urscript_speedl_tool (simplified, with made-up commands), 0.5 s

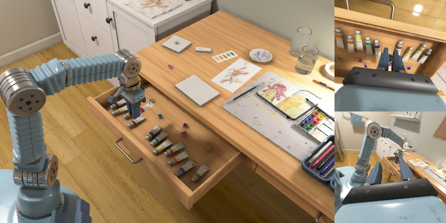R -192 548 259, -16 6 98, 88 -44 17, 48. L -130 799 762, 1 100 -2, -67 2 74, 14. Camera 1548, -1 72 69, 100 1 0

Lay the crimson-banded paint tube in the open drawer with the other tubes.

right: speedl(in_tool([-0.001, 0.000, -0.001, 0.00, 0.00, 0.00]), a=5)
right: rq_move(124)
left: speedl(in_tool([-0.001, 0.000, 0.022, 0.00, 0.00, 0.00]), a=5)
left: rq_move(222)
